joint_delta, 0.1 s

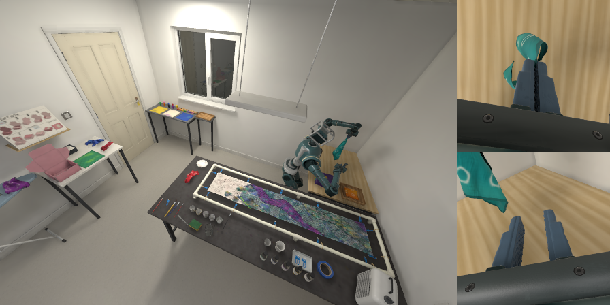R joints 69 47 -78 129 -149 26 46, 434 26 1036, 48 86 -20, 87 -49 0, 24. L joints 147 44 -119 86 104 -115 107, 440 353 1230, 9 39 -92, 98 -20 0, 2. Torso joints 354. Base. Camera -397 -1627 2221, -24 71 -66, 93 37 6

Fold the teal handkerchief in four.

L493473513504520494537501
